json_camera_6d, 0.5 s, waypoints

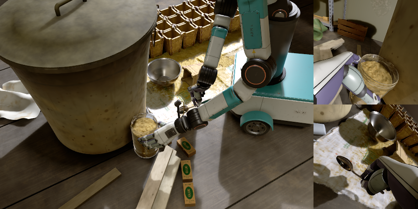R 197 0 1576, 16 86 49, -36 -41 84, 0, tips 15 40 120, 24 53 121, 5 55 121, -8 28 66, -17 30 58. L -33 116 1364, -62 5 78, 61 -60 52, 93, tips 15 11 121, 21 -102 119, 4 -99 123, -12 -97 120, -28 -96 101. Camera 1204, -4 -69 -72
{"right": {"position": [0.197, 0.000, 1.576], "rotation": [-0.919, 0.312, -0.243, -0.361, -0.412, 0.837], "gripper": 0.000, "thumb": [0.015, 0.040, 0.120], "index": [0.024, 0.053, 0.121], "middle": [0.005, 0.055, 0.121], "ring": [-0.008, 0.028, 0.066], "little": [-0.017, 0.030, 0.058]}, "left": {"position": [-0.033, 0.116, 1.364], "rotation": [-0.491, -0.800, -0.344, 0.607, -0.598, 0.524], "gripper": 0.093, "thumb": [0.015, 0.011, 0.121], "index": [0.021, -0.102, 0.119], "middle": [0.004, -0.099, 0.123], "ring": [-0.012, -0.097, 0.120], "little": [-0.028, -0.096, 0.101]}}

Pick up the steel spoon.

{"right": {"position": [0.197, -0.007, 1.569], "rotation": [-0.918, 0.313, -0.243, -0.361, -0.410, 0.837], "gripper": 0.000, "thumb": [0.017, 0.048, 0.117], "index": [0.023, 0.049, 0.119], "middle": [0.005, 0.053, 0.120], "ring": [-0.009, 0.028, 0.063], "little": [-0.016, 0.031, 0.057]}, "left": {"position": [-0.033, 0.116, 1.364], "rotation": [-0.490, -0.802, -0.342, 0.608, -0.595, 0.526], "gripper": 0.081, "thumb": [0.014, 0.004, 0.122], "index": [0.021, -0.096, 0.121], "middle": [0.005, -0.093, 0.123], "ring": [-0.013, -0.097, 0.119], "little": [-0.028, -0.096, 0.101]}}
